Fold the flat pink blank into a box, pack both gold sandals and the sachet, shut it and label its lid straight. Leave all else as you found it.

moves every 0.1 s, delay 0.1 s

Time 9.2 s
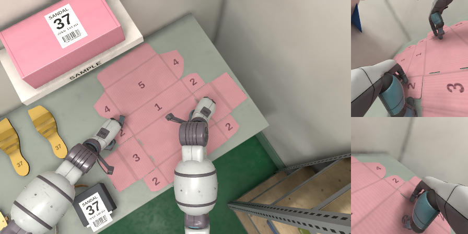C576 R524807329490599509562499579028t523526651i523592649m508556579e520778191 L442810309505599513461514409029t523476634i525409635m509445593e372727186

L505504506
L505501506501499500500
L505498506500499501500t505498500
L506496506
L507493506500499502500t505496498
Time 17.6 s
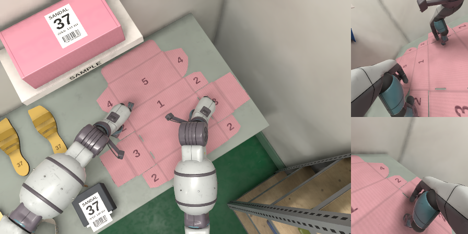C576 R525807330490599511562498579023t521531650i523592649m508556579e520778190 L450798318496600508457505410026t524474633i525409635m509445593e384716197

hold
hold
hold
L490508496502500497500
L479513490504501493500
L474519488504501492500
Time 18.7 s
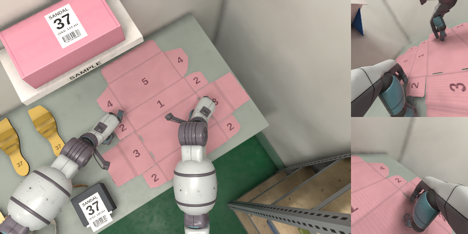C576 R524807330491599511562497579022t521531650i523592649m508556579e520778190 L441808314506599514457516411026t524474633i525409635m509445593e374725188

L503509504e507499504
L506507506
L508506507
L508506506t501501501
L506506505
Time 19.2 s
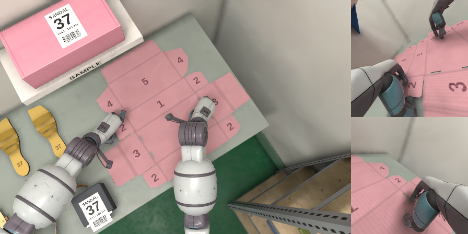C576 R524807330491599511562497579022t521531650i523592649m508556579e520778190 L443810315506599514457515411026t523473633i525409635m509445593e378725190

hold
L504506504
Lt503500500
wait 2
L505503504t504499501
L505500504500499500500
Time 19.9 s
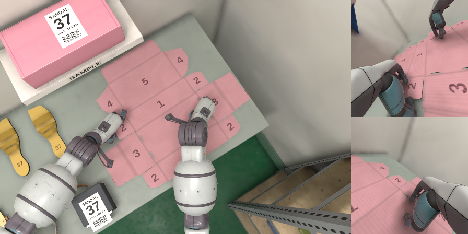C576 R524807330491599511562497579022t521532650i523592649m508556579e520778190 L443810315506599514457515411027t522475633i525409635m509445593e378725190

L506498505499499501500
L506495505t504498500
L507493505499500501500
L508493504499500502500t505497498
L509493505498500502500
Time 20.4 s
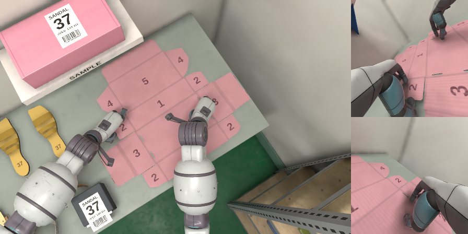C576 R524807330491599511562497579022t521531650i523592649m508556579e520778190 L444809316504599513457513411028t523476635i525409635m509445593e378723191

L510494505498500502500t505496498
L511494506498499502500t505496498
L511494506498499502500t505496498
Lt505496498
hold
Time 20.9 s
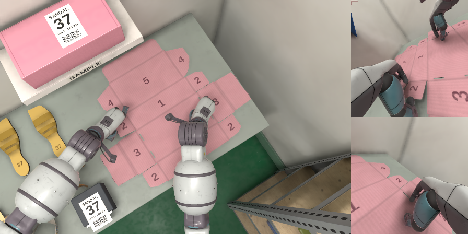C576 R524807330491599511562497579020t520533650i523592649m508556579e520778190 L445804317500599510456509411028t523475634i525409635m509445593e380720194

L506504502t505496499
hold
L507502503t505497500
L509500505499500502500
L512497508t505498500
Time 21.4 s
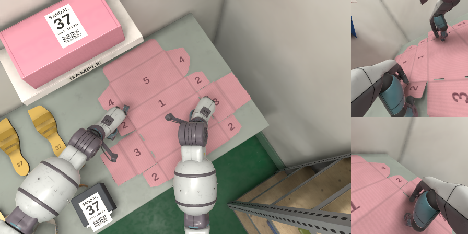C576 R525807330491599511562497579020t520534649i523592649m508556579e520778190 L446803317500600509456508411026t524474632i525409635m509445593e381720194

L514495509499500502500
L514496509499500502500
L515496510
L517497511500499499500t504498501
L520498512502499496500
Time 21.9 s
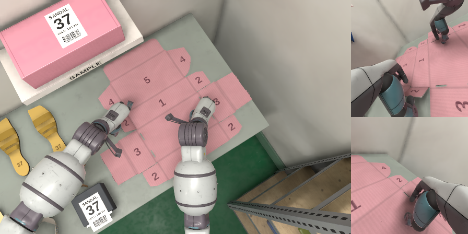C576 R525807330491599511562497579019t520535649i523592649m508556579e520778190 L450798320497600508455505411026t525473632i525409635m509445593e386716198

L523499514504499494500e512503503
R499516500 L524499517507499491500e513506501
L524500519509500488500t500500501
L523510516510500484500t499500500
L521517514511500482500t498500500
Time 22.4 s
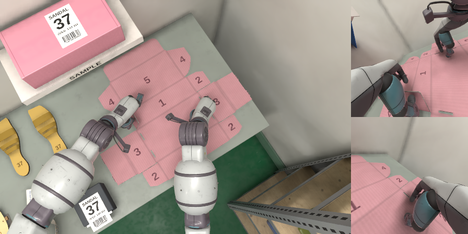C576 R525807330491599511562497579020t520534649i523592649m508556579e520778190 L462796328513598518457521412025t528473634i525409635m509445593e393719199

L514521511510500485500t498501500
L509521508508499489500t498501500
L505519506506499491500
L504519504505500492500t498501500
L503516503504500495500e522512494
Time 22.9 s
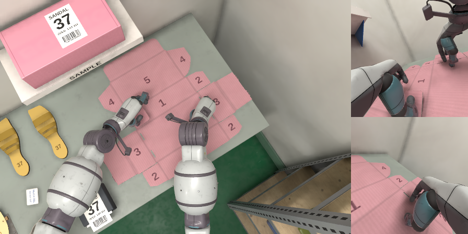C576 R525807330491599511562497579020t520534649i523592649m508556579e520778190 L469804333534589531464543417026t525474634i525409635m509445593e406732194

L503511501t498501499
hold
hold
L501510501
Lt499501501
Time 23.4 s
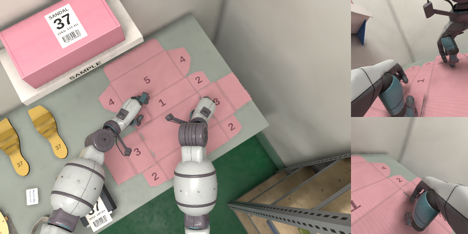C576 R525807330491599511562497579019t520535649i523592649m508556579e520778190 L469805333535588532465544417026t524474632i525409635m509445593e411733193

hold
L500504500502500500500
L499496499500500503500
L498489499498500505500t498502501
L494484497497501506500
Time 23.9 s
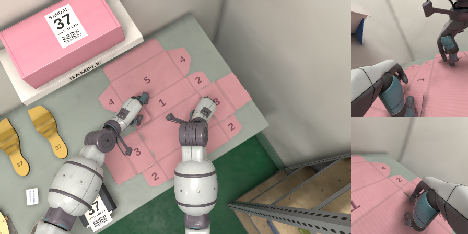C576 R525807330491599511562497579019t521534649i523592649m508556579e520778190 L469805333533589531465542416026t524474633i525409635m509445593e408732194

L488487491495501508500e464476506
L481490487494500509500e464480503
L478484487494500508500t501499500e462480500
L478475487495500507500
L482475480495500507500
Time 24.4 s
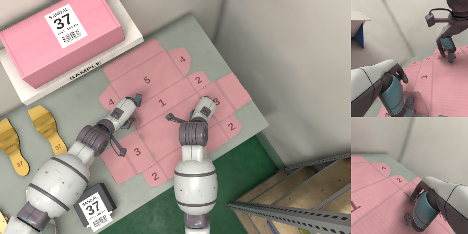C576 R525807330491599511562497579020t520534649i523592649m508556579e520778190 L460795327519595523459529413027t523475634i525409635m509445593e389720197

L487482471495501506500
L493493461494501506500
L499502453494501506500
L507508449496501505500
L514512449497501503500e479514482
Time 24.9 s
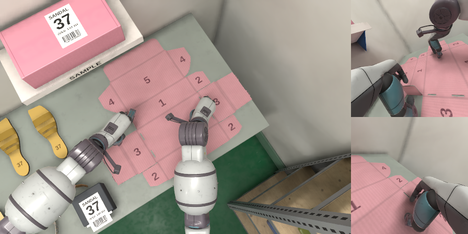C576 R525807330491599511562497579020t520534649i523592649m508556579e520778190 L455788307508598516456518412027t524474634i525409635m509445593e369716191

L519515450e485518482
L521516451e490521481
L522520452e494525480
L522523456e499526481
L519529464e503527483
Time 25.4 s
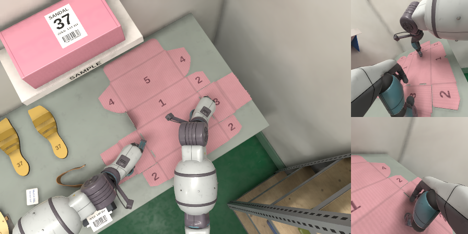C576 R525807330491599511562497579020t520534649i523592649m508556579e520778190 L466795281507599515455516412027t524474634i525409635m509445593e361726180

L516532473e507525485
L511530484e508519489
L505524494e507512494
L502520500e505508497
L501518501
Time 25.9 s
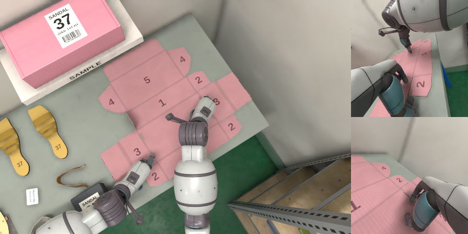C576 R525807330491599511562497579020t520534649i523592649m508556579e520778190 L471808270507599514455516412027t524474634i525409635m509445593e364737173

L500512501
hold
L500508502
hold
Lt501502502
R498517500e503503493 L502507504
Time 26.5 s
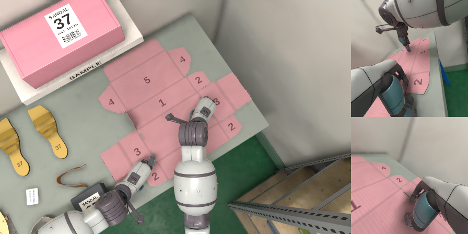C576 R525807330491599511562497579019t520534649i523592649m508556579e520778190 L471811270507599513455515412025t523473632i525409635m509445593e365738173

R498518500e508502493 L505507505
Re507502493 L507507507t502502502
L507506507501499500500
L508506507
L509507508t503502502
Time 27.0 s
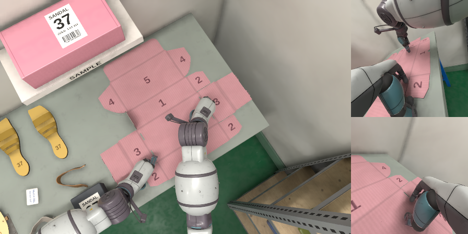C576 R525807330491599511562497579019t520535649i523592649m508556579e523778190 L474811271506599513455514412027t523475633i525409635m509445593e367738174

L508507508
R499518501
L505508506t505498501
Lt506497501
hold
Lt507496500
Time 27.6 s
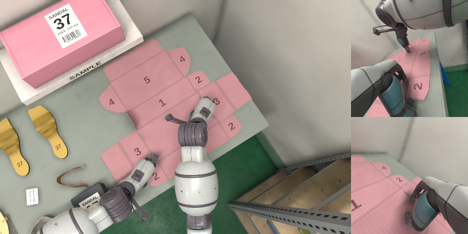C576 R525807330491599511562497579017t520536649i523592649m508556579e523778190 L475810272506599513455514412030t522478634i525409635m509445593e369738176

L505508505t507495500
L505506505t507494499
L506504505501499500500t507494499
L506501505500499500500t507493499
L506498505500499501500
L505495506500499501500t505493498
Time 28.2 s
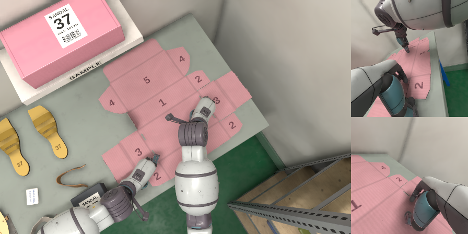C576 R525807330491599511562497579016t521537649i523592649m508556579e523778190 L475810272505599512454513412029t526477635i525409635m509445593e369738176

L506492506499499501500t503492497
L506491506499499502500t502491497
L508492506499499502500
L508493507498499502500t501490496e507491511
L508493508498499502500t501490496
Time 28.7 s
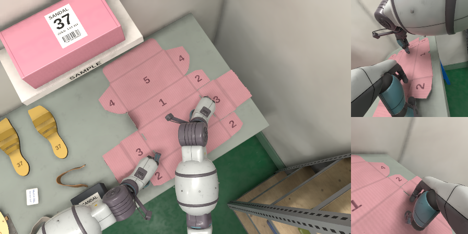C576 R525807330491599511562496579014t521539648i523592649m508556579e523778190 L476806273502599511454510412029t527477635i525409635m509445593e370735179

L506496507t501490496
L504501504499499501500t499495499
Rt501484504 L501502502t497504502
Lt497506502
hold
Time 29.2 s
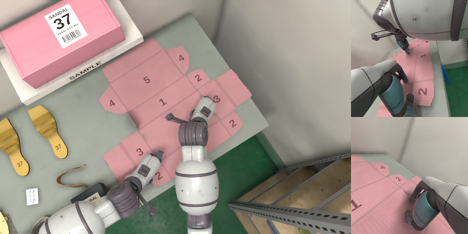C576 R525808330491599511562497579014t522539648i523592649m508556579e523778190 L478804274499600509455508411021t526469632i525409635m509445593e372733182

hold
Lt500501500
L500501502
hold
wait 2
R498511499 L496503495502498496500
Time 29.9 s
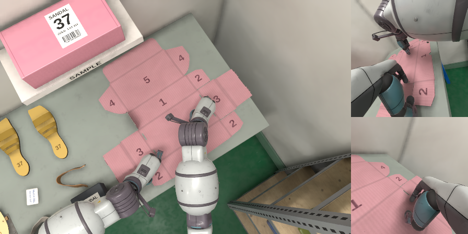C576 R525808330491599511562497579014t522539648i523592649m508556579e523778190 L478803274499600509455508411026t524474633i525409635m509445593e372733182

R498505499 L491503489504496493500
R498500498 L491507490504497494500
R499496499 L495508496
R508497507501502500500 L499510499
R517499515 L500510499
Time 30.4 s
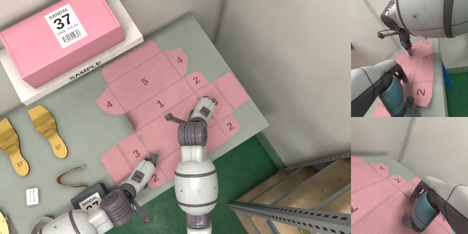C576 R524806330491599511562497579028t522526652i523592649m508556579e523778190 L475805271506599514459516410026t524474633i525409635m509445593e367739175

R514507511500502500500
R505513503
R499514499
R499519499 L500503499
R500524499
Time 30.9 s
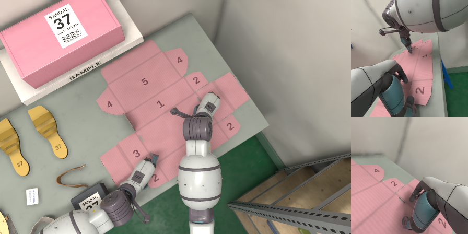C576 R529806334491599512564497577030t522524652i523592649m508556579e523776194 L475807271506599515459516410026t524474633i525409635m509445593e368739174

R500528499 L502504502
R500529500500500498500
R500528500
hold
hold
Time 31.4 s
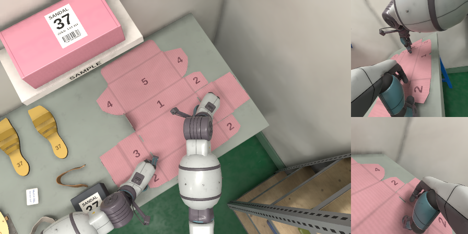C576 R529807334490599510564499577028t522525650i523592649m508556579e523775195 L475807270506599514459516410026t524474633i525409635m509445593e368740174

hold
hold
hold
L501500507
hold
hold
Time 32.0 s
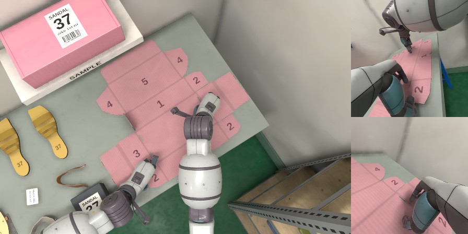C576 R529807334489599509564499577028t522525650i523592649m508556579e523776195 L475807271506599514459516410026t524474633i525409635m509445593e368740174

hold
L494505501
L489509498500501500500e488497495
L491512499e491498496
L498511503499501500500e499501499
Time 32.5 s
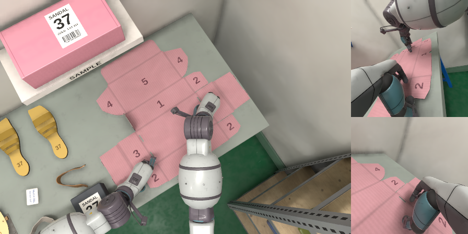C576 R529807334489599509564499577028t522525650i523592649m508556579e523776195 L472809269507599515458516411026t524474633i525409635m509445593e366739173

L505510506
L508505508
L508505509t500501501
L508505508
L507505508
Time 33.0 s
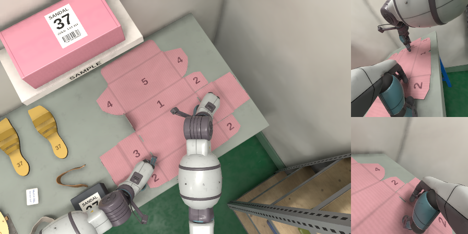C576 R529807334490599510564499577028t522526650i523592649m508556579e523776195 L474810270506599514458515411028t523475633i525409635m509445593e367739174

hold
Lt503498500
hold
Lt504497500
Lt504496499
hold
L505503506t505495499
L506501507500500501500
L507498507t505494498
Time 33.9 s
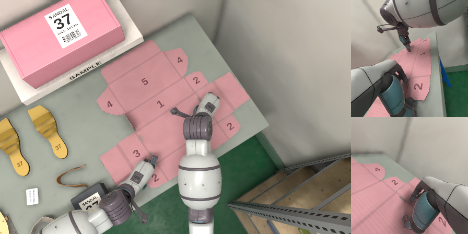C576 R529807334490599510564499577027t522526650i523592649m508556579e523776195 L474810270506599513457515411029t523476634i525409635m509445593e368739175

L507495507499499502500
L506494507499499502500
L507494507499499502500t502493497
L507494508498499502500
L508494509498500502500t502493497
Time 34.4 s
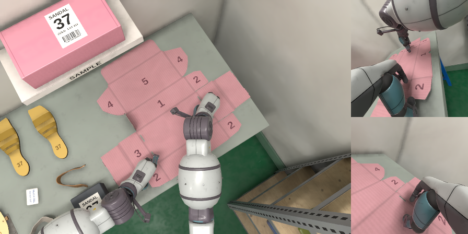C576 R529807334490599510564498577025t522529650i523592649m508556579e523776195 L475807271503599513457513411028t525476634i525409635m509445593e369737177

L509494509498500502500
L509496508497499502500t502493498e508491511
L508498508498499502500t502493498
Lt502494499
Lt501494499
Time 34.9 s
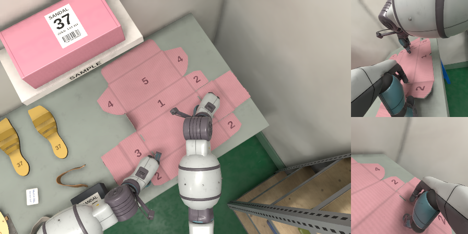C576 R529807334490599511564498577024t522530650i523592649m508556579e523776195 L477802273500600509456508410026t525474632i525409635m509445593e371733182

hold
Lt501495500
hold
L507502508499499501500
L510499510499499502500
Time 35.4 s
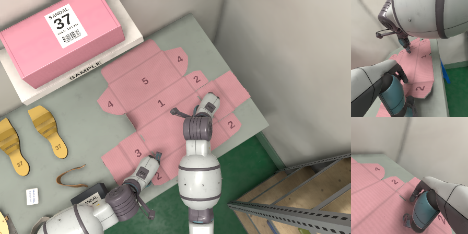C576 R529807334490599511564498577023t523530650i523592649m508556579e523776195 L477802272499600509456508410026t524474632i525409635m509445593e371733182

L513497512499499502500t502495500
L514498512499499502500
L514499513t503495500
L515499514500499499500
L518500516502499497500t504495501
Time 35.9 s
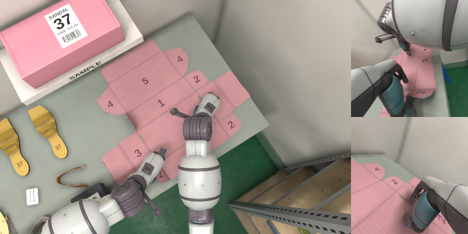C576 R529807334490599511564498577023t523530650i523592649m508556579e523776195 L481798275497600508457505410026t523474632i525409635m509445593e376730186

L520500518504499495500
L523499519507499491500t502499501e512511497
L524501520509499488500
L523510519510500485500t500501500
L521518517512500483500t499502500
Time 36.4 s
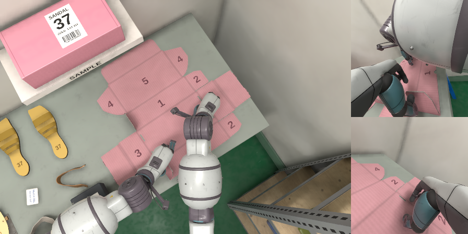C576 R529807334490599510564498577024t523529650i523592649m508556579e523776195 L492796283509598516459518411023t526471634i525409635m509445593e382734186

L516523513511500484500
L511525509510500486500t499502499
L507522508508500490500t499502499
L505520505505499493500
L503513504503499496500t499502500
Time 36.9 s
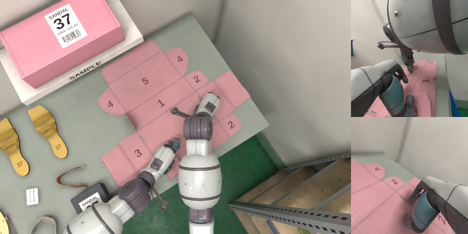C576 R529807334490599510564498577024t523529650i523592649m508556579e523776195 L500804289533588534467544417026t525473633i525409635m509445593e389752173

Lt499501500
hold
Lt500502501
L501508504500500500500
L498497502497500504500t500503501e491489510
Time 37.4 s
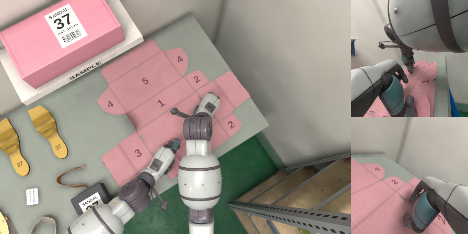C576 R529807334490599511564498577023t523530650i523592649m508556579e523776195 L500805289535587534468545417025t524473633i525409635m509445593e391754171

L494485500495500509500
L486480495493500512500t500503501
L479484488491500512500t500501500e472468518
L476480486492500509500t500499500e470470513
L476473488494500507500e470471510
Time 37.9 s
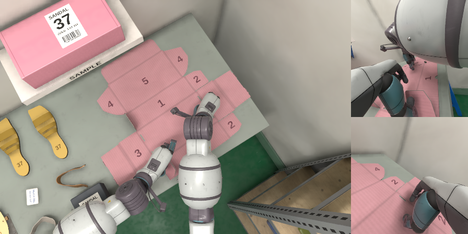C576 R529807334490599510564498577024t523529650i523592649m508556579e523776195 L493797284520595524462530413028t524476634i525409635m509445593e382742179

L470477496495500506500e470471508
L461487503495500506500
L451497510494500506500
L446502513494501506500
L444506515496501505500e470475497
